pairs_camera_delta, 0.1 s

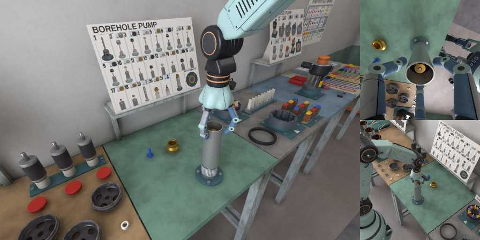R 104 28 542, 3 83 55, 33 51 -79, 62, tips 0 -39 147, 34 20 147, -33 19 147. Base. Camera 1336, -3 -84 -55

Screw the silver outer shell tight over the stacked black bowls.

position x=+0 y=+0 z=+0 rotation rx=+0.0 ry=+0.4 rz=+0.3 grip=-7 thumb thumb_x=+0 thumb_y=+6 thumb_z=+0 index index_x=-5 index_y=-3 index_z=+0 middle middle_x=+5 middle_y=-3 middle_z=+0 | base forward=+0 left=+0 turn_left=+0.0
